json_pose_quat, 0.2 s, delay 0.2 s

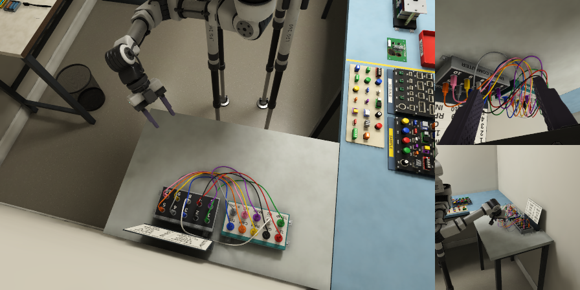R 551 -282 194, 42 43 -79, -71 70 1, 57. Base. Camera 967 -36 952, -39 -7 -92, -6 100 -5
{"arm": {"position": [0.551, -0.282, 0.194], "rotation": [0.295, -0.364, 0.875, 0.126], "gripper": 0.057}, "base": [0.000, 0.000, 0.000]}

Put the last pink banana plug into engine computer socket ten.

{"arm": {"position": [0.537, -0.279, 0.198], "rotation": [0.292, -0.363, 0.876, 0.127], "gripper": 0.060}}
